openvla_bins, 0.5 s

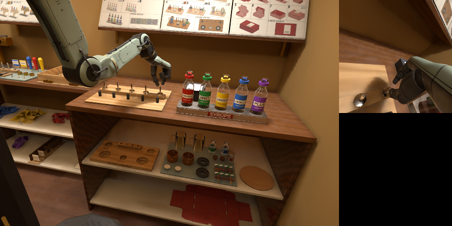R -51 -170 1081, -1 88 48, 78 -29 55, 6, tips 20 38 148, 21 74 149, 8 53 89, -13 48 79. Base. Camera 439, 4 -89 -45

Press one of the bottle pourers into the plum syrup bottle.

127 152 138 128 128 128 20 128 127 129 127 130 129 128 128 128 128 128 129 128 128 128
